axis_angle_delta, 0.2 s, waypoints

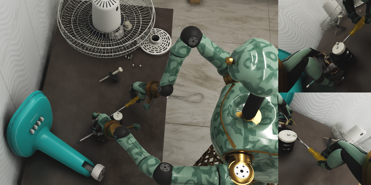R 422 -166 54, 15 8 -99, 72 -69 5, 10, tips 13 26 105, 19 49 106, 4 49 105. L 531 -36 49, 13 -11 -99, -68 72 -17, 71, tips 4 1 104, 19 -84 106, 3 -81 105. Camera 373 714 1615, 2 -50 -86, -100 -9 3

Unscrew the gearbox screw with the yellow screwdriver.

right position: 0.1 -0.2 -0.3; rotation: 0.72 0.69 0.01 23.5; gripper: 0.1; thumb: 0.3 1.8 -0.6; index: -0.2 -1.4 -0.6; middle: 0.0 -0.5 -0.2
left position: -0.1 -0.2 -0.4; rotation: -0.18 0.63 -0.76 0.5; gripper: 5.6; thumb: 1.1 -4.8 -1.0; index: -0.2 3.1 0.2; middle: 0.0 1.7 -0.1
